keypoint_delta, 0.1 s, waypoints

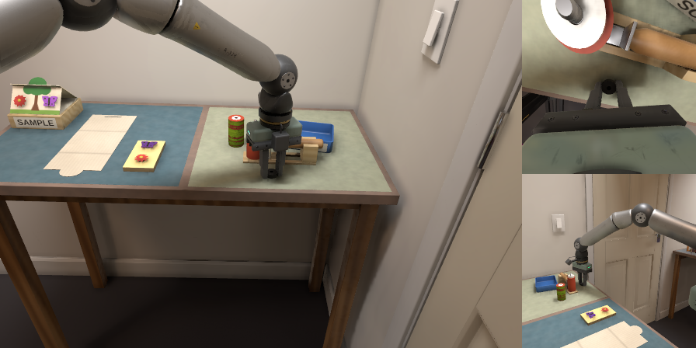R 41 450 700, 0 100 0, 94 0 35, 25. Base. Camera 466, 2 55 84, 100 -4 0

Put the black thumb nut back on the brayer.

R500492500523500509477500491 B500500500
